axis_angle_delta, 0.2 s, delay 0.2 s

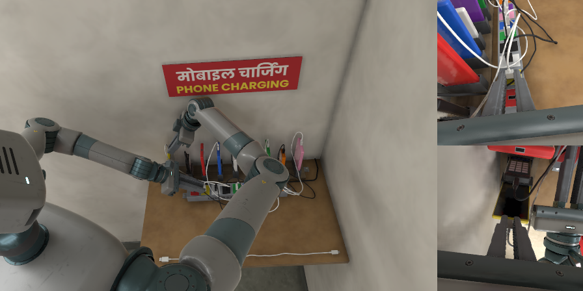R 624 132 1037, -14 51 -85, -93 -37 -6, 11. L 575 -3 909, 36 -67 -65, -90 -44 -5, 15. Base. Camera -13 -384 1962, 59 29 -76, 38 -92 -6

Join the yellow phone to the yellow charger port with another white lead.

right position: -0.1 -0.1 -1.4; rotation: -0.99 0.12 0.05 0.8; gripper: 0.0
left position: -0.1 0.2 -1.5; rotation: 0.73 0.63 0.25 1.2; gripper: 0.0
base: 0.0 0.0 0.0
